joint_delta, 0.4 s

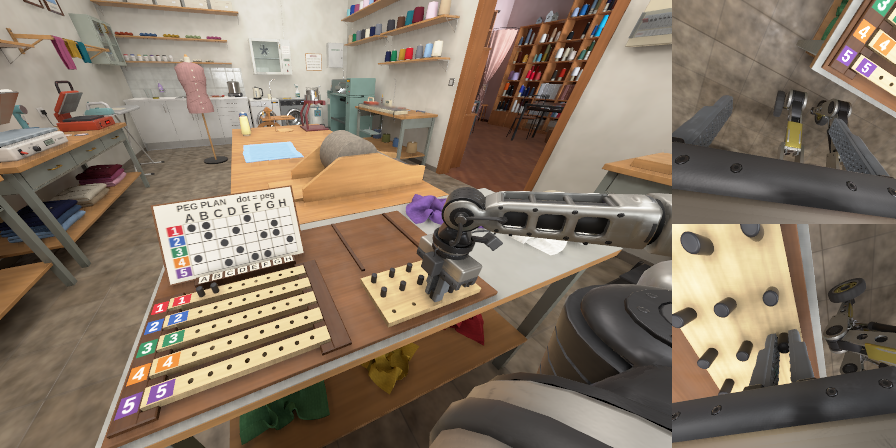R joints 79 107 -91 129 -95 79 -52, 253 -421 44, 0 0 -100, -97 26 0, 12. L joints -29 129 39 127 120 -74 55, 333 228 183, 0 0 -100, 0 -100 0, 110. Torso joints 344. Base. Head -36 33. Camera 112 -52 438, 68 -49 -55, -59 -81 0

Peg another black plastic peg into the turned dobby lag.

R517494549507536555510488 L500500500499500500500500 B500500500
